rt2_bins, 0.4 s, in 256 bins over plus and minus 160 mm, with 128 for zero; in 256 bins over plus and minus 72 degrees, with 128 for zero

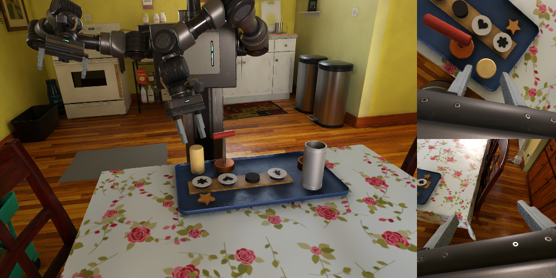R 499 -363 317, 79 21 -58, 46 -83 32, 110. L 571 46 119, 33 27 -91, 62 -78 0, 54. Base. Camera 1356 174 458, -91 -10 -40, -9 100 -4

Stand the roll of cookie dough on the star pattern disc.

0 128 128 128 128 128 128 0 129 129 124 128 128 128 131 128 128 128
